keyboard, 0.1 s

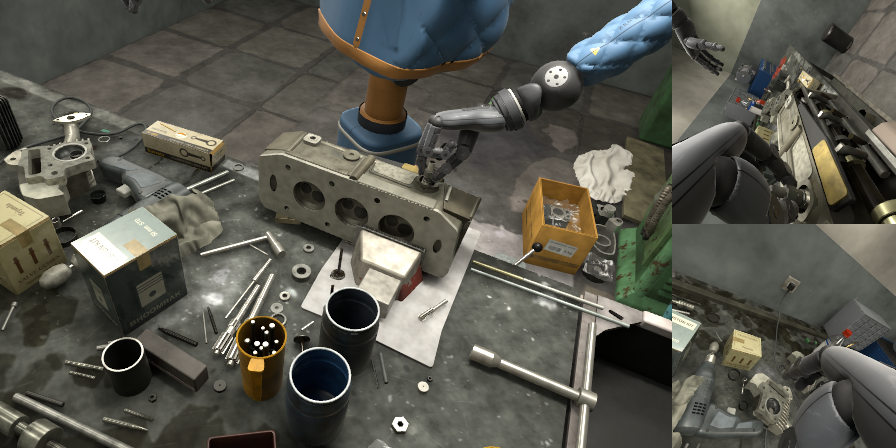R -236 280 801, 0 100 0, -87 0 -49, 96, tips 17 -13 122, 29 106 123, 6 107 125, -18 107 121. L 201 464 650, -31 89 -32, 92 20 -33, 0, tips 15 -35 123, 25 -59 124, 6 -44 71, -13 -40 62. Camera 647, 6 68 73, 100 -9 0

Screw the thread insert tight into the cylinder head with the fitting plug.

L> e3 middle 0 0 -1 ring 0 0 -1
